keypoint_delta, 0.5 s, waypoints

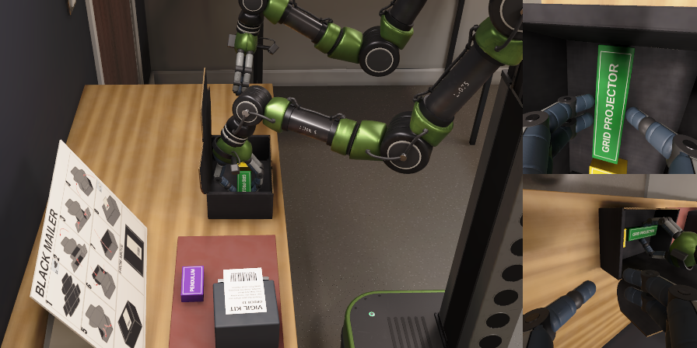R -44 914 1508, -13 78 -62, 12 -61 -79, 30, tips 0 -24 146, 12 23 147, -12 23 147. L -30 1043 1265, 21 98 2, -98 21 -2, 34, tips 0 26 145, 12 -25 147, -12 -25 147. Base. Camera 1974, 1 62 78, 100 -1 0

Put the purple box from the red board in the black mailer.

R500500500t500499500i500500500m500500500 L500461501491502500508499500t500505500i500496500m500496500 B500500500
